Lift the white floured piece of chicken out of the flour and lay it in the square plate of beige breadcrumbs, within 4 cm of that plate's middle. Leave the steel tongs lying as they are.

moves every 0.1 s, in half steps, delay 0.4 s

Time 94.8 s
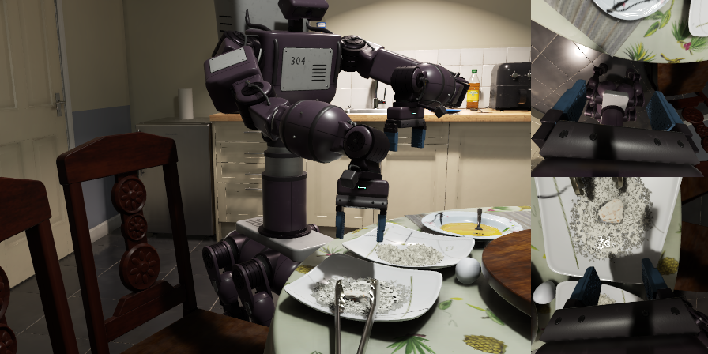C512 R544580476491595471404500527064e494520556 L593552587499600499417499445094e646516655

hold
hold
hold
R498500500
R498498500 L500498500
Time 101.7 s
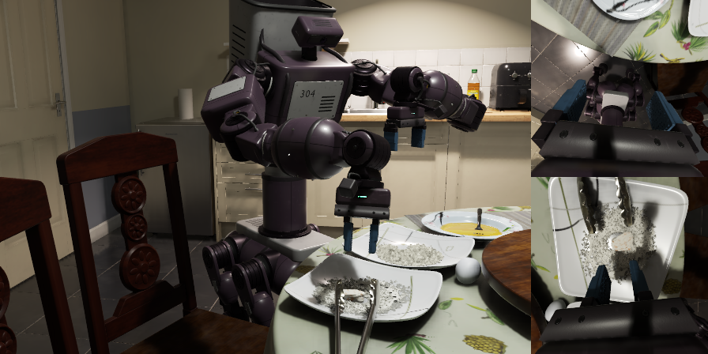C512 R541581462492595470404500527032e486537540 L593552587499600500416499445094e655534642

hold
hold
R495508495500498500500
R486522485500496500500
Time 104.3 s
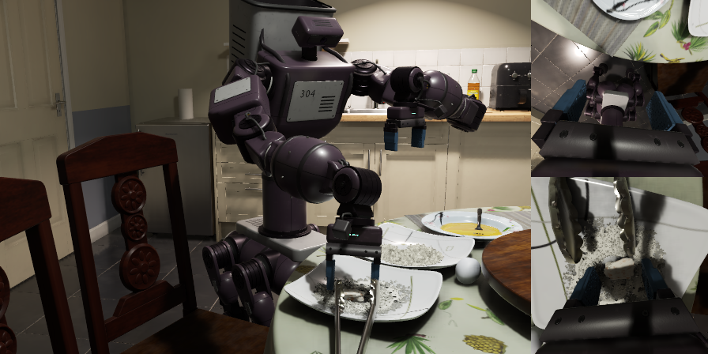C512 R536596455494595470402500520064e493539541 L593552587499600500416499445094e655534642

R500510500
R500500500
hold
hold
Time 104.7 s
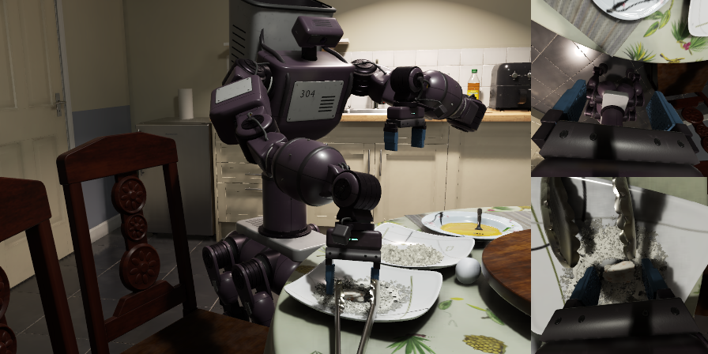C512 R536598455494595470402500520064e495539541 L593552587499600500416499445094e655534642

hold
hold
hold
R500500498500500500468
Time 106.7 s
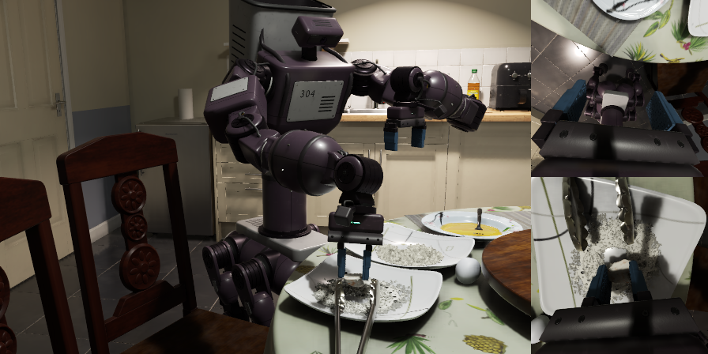C512 R538589458494595470402500520031e489538540 L593551587499600500416499445094e655534642

R500502500500500500500
hold
hold
hold
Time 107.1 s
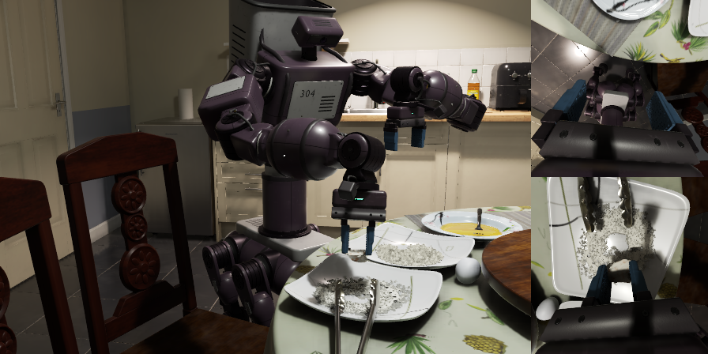C512 R540582463493595470402500520031e483536540 L593552587499600500416499445094e655534642

hold
hold
hold
hold
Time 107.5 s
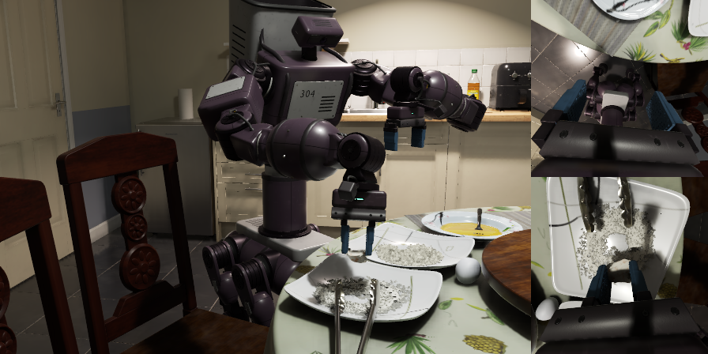C512 R540582463494595469402500520030e483536540 L593552587499600500416499445094e655534642

hold
hold
hold
hold
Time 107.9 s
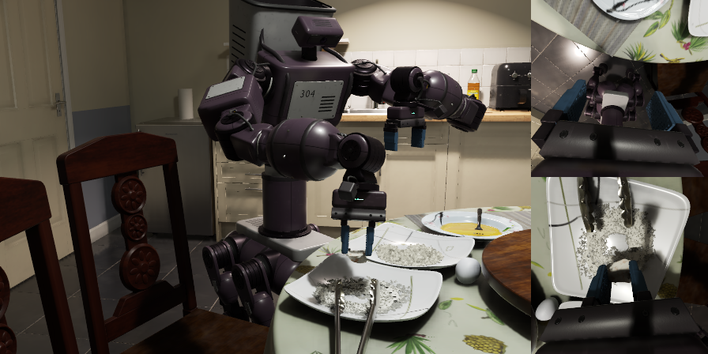C512 R540582463494595469402500520030e483536540 L593552587499600500416499445094e655534642

R504498503
R518496522
R537494543
R551494564e501520508
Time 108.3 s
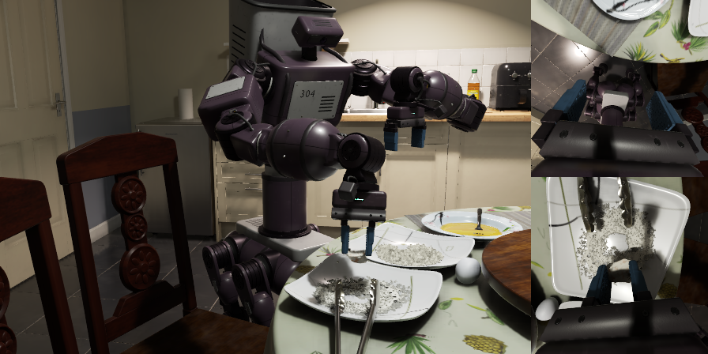C512 R540582463494595470402500520030e483536540 L593552587499600500416499445094e655534642

R560494574e506524509
R565496579e513522508
R567498581e519518508
R566502583e526520511
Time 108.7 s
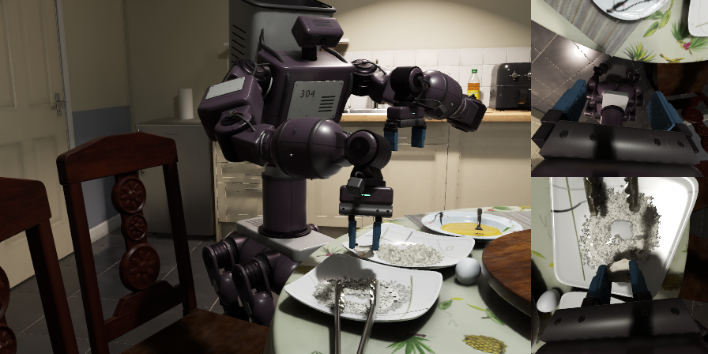C512 R545581469493595469402500520030e483537540 L593552587499600500416499445094e655534642

R567506581
R565516579500500498500
R561526576
R550538562
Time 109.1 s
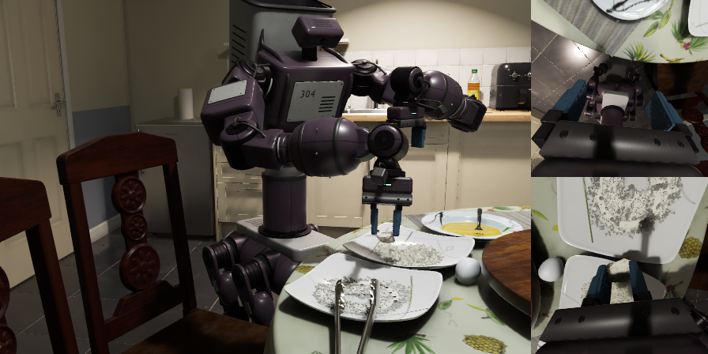C512 R559580487494595469402500520030e485542542 L593552587499600500416499445094e655534641

R538546548e525512511
R523552529e515508507
R512548512e509512508
R503540505e504516509
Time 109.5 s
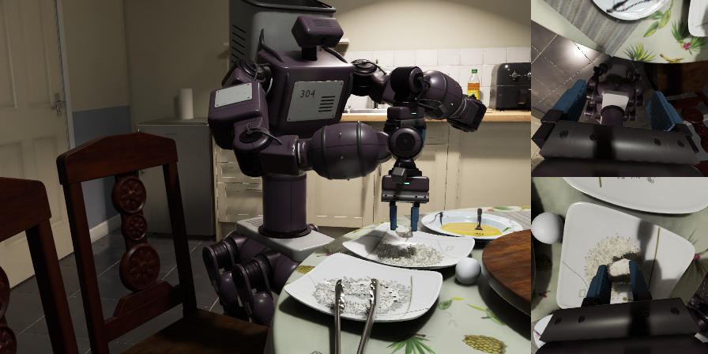C512 R572584504494595470402500520030e492547545 L593552587499600500416499445094e655534642

R502526502
R500510500
hold
hold
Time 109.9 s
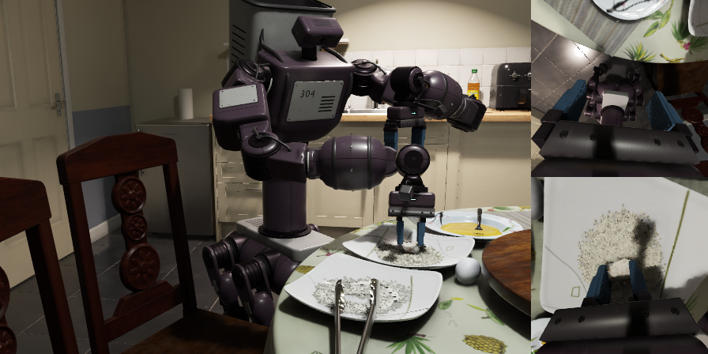C512 R577595509494595470402500520030e496550547 L593552587499600500416499445094e655534642

hold
R500500500
hold
hold
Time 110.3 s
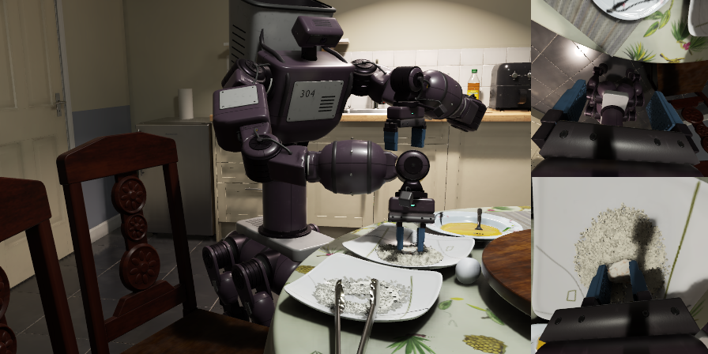C512 R577597509494595470402500520031e497551548 L593552587499600500416499445094e655534642

R500500500500500500530
hold
hold
hold
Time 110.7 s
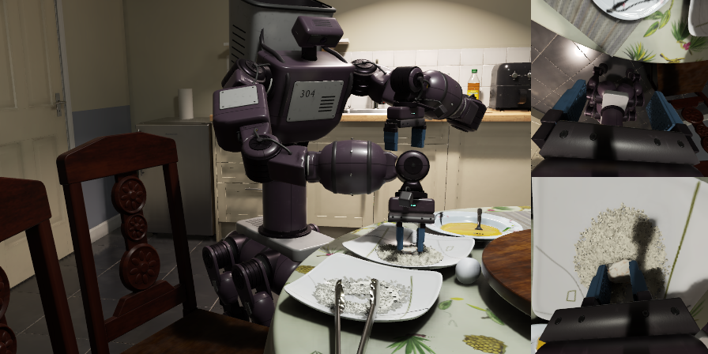C512 R577597509494595470402500520031e497551548 L593552587499600500416499445094e655534642

hold
hold
hold
R500488500
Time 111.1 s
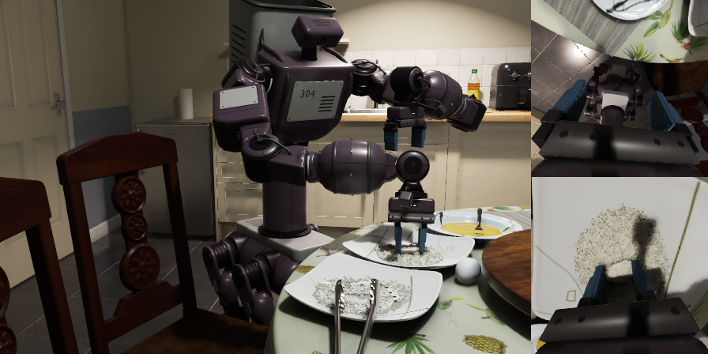C512 R577597509494595470402500520045e497551548 L593552587499600500416499445094e655534642

R500466502500500500510
R497440506
R492420511500500500522
R485412518e478458476
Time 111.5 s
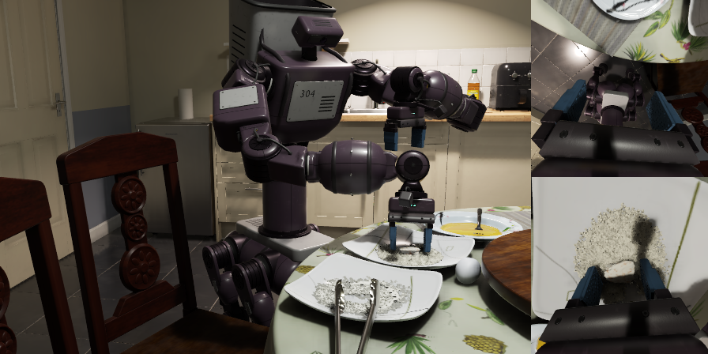C512 R577597509494595470402500520061e497551548 L593552587499600500416499445094e655534642

R477410526500500500521e470446472
R474420530e470446474
R476436530e471446479
R482462521e481460484
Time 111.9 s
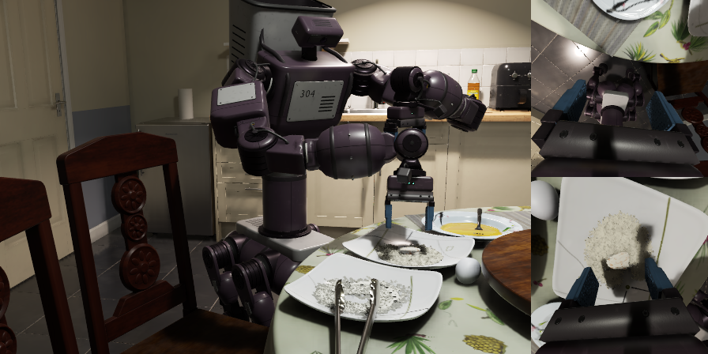C512 R575583511494595470402501520080e495547545 L593552587499600500416499445094e655534642

R492484509e491480492
hold
hold
hold
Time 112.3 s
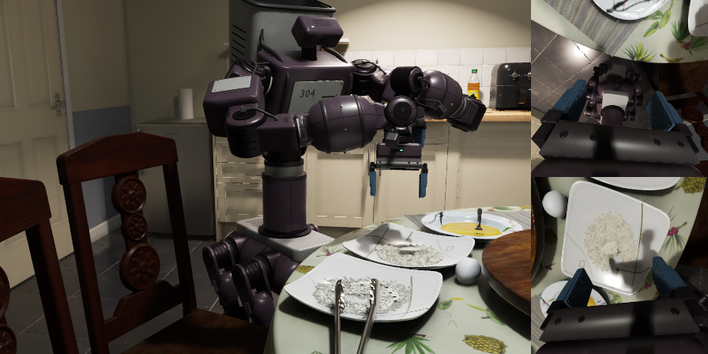C512 R570567518495595469402501520094e488535539 L593552587499600500417499445094e655534642

hold
hold
hold
hold
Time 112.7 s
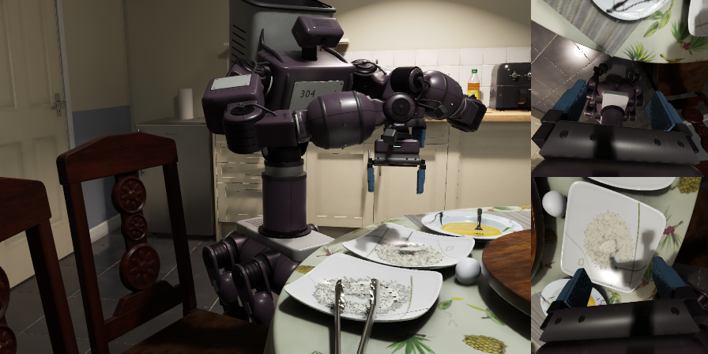C512 R570566518494595469402500520094e487533538 L593552587499600500416499445094e655534642

hold
hold
hold
hold
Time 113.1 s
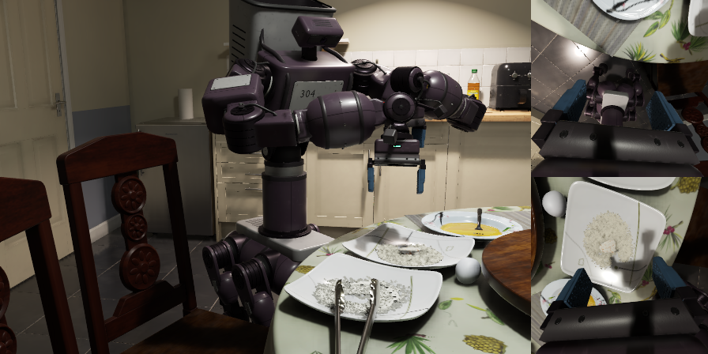C512 R570566518494595470402500520094e487533538 L593552587499600500416499445094e655534642

hold
hold
hold
hold
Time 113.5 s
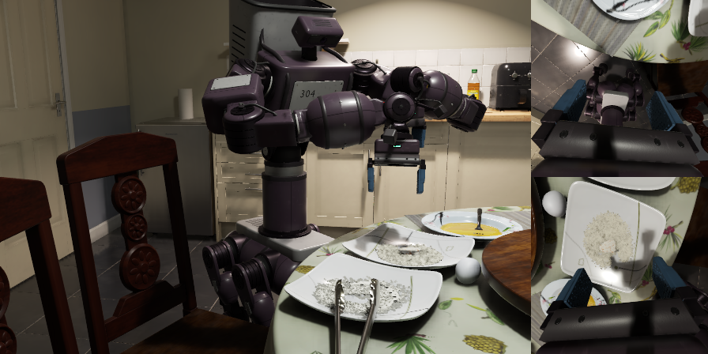C512 R570566518494595470402500520094e487533539 L593552587499600500416499445094e655534642

hold
hold
hold
hold
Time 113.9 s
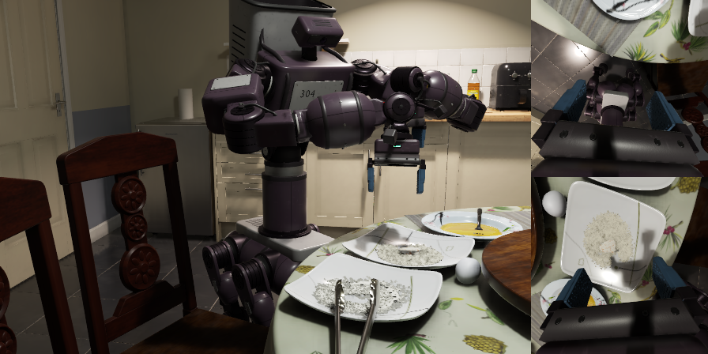C512 R570566518494595470402500520094e487533539 L593552587499600500416499445094e655534642

done
